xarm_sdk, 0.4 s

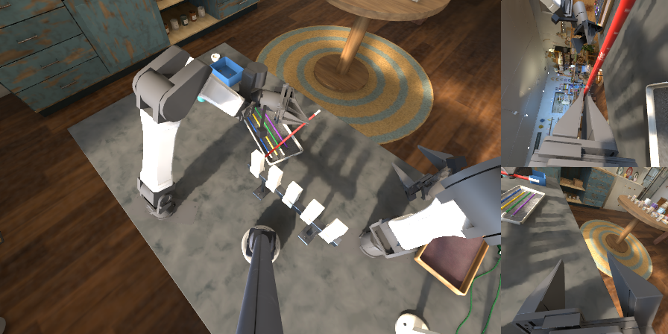R 280 -360 122, 84 42 -35, 55 -69 48, 75. L 345 -75 135, -8 -99 -9, 6 9 -99, 5. Camera -96 11 627, 47 8 -88, 17 -99 0
right.set_servo_cartesian([279.7, -360.4, 122.3, 126.3, -53.8, 86.0])
right.set_gripper_position(850)
left.set_servo_cartesian([344.8, -75.0, 134.9, -95.2, 3.2, 175.0])
left.set_gripper_position(54)

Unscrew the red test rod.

right.set_servo_cartesian([279.7, -360.5, 122.1, 126.4, -53.8, 85.9])
left.set_servo_cartesian([344.3, -75.4, 135.8, -126.0, 19.4, 168.4])
left.set_gripper_position(0)
